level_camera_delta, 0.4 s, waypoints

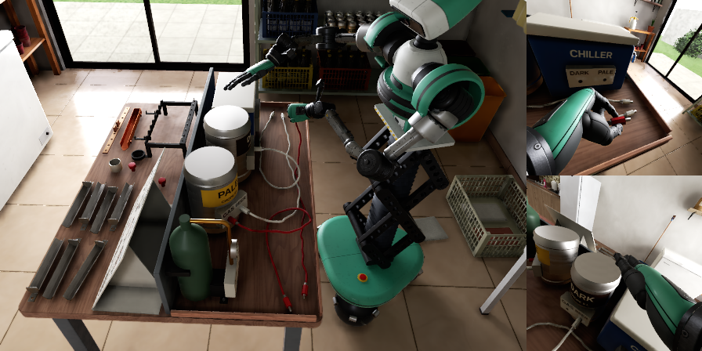R -32 796 1287, -14 92 -38, -95 -23 -23, 29, tips 56 104 74, 27 143 97, 4 153 102, -18 144 98, -40 123 85. L 145 980 1460, 6 68 73, 100 -2 -7, 4, tips 15 -34 123, 16 -60 125, 7 -45 63, -10 -43 56, -22 -42 51. Base. Camera 1080, 0 68 73, 100 0 0

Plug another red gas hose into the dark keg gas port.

R490518499518471512499t500500500i500500500m500500500r500500500l500500500 L493416457506467493496t502481493i503520492m500500500r500500500l500500500 B500500500
